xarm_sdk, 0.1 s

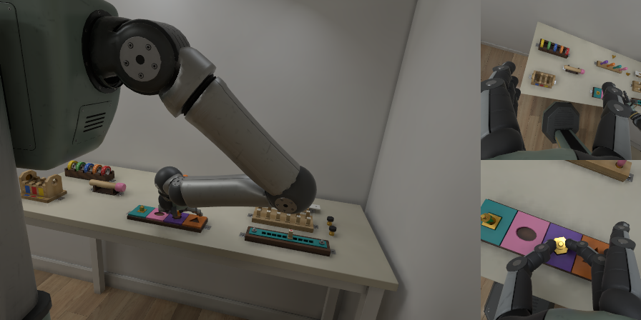R 419 -172 48, 65 11 -75, 30 -95 12, 11, tips 0 -15 145, 23 84 143, 0 13 146, -23 78 145. L 432 383 439, 62 -18 -77, 2 -97 25, 126, tips 0 76 145, 23 -74 147, 0 -74 147, -23 -74 147. Base. Camera -411 -427 520, 95 6 -30, 9 -99 9
right.set_servo_cartesian([418.7, -171.8, 47.9, 170.6, -40.5, 23.5])
right.set_gripper_position(74)
right.move_thumb(0.0, -15.4, 144.8)
right.move_index(23.0, 83.9, 143.2)
right.move_middle(0.0, 13.3, 146.3)
right.move_ring(-23.0, 78.0, 145.2)
left.set_servo_cartesian([432.0, 383.1, 439.1, 162.2, -36.3, 12.0])
left.set_gripper_position(850)
left.move_thumb(0.0, 75.8, 144.9)
left.move_index(23.0, -74.1, 146.5)
left.move_middle(0.0, -74.1, 146.5)
left.move_ring(-23.0, -74.1, 146.5)
base.move(0.0, 0.0, 0.0)

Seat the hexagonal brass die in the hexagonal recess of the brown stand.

right.set_servo_cartesian([418.7, -172.4, 43.5, 170.7, -40.5, 23.5])
right.set_gripper_position(0)
right.move_thumb(0.0, -12.5, 143.8)
right.move_index(23.0, 92.1, 137.6)
right.move_middle(0.0, 9.3, 145.2)
right.move_ring(-23.0, 83.5, 142.2)
left.set_servo_cartesian([431.8, 383.0, 439.3, 162.2, -36.4, 12.0])
